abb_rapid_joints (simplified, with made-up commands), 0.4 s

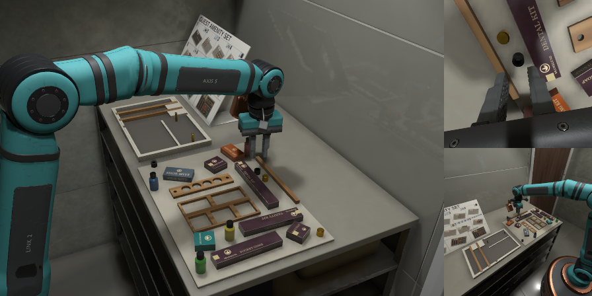R joints -19 11 95 0 73 -66, 726 233 78, 0 1 -100, -100 9 0, 24. Camera 311 -718 744, 26 81 -53, 95 -31 1
MoveAbsJ [-19.2,11.3,94.8,0.3,73.3,-65.9], v10, fine, tool0;
g_MoveTo 24.0;

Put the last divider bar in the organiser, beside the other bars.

MoveAbsJ [-13.2,13.6,94.1,0.2,72.1,-82.8], v200, fine, tool0;
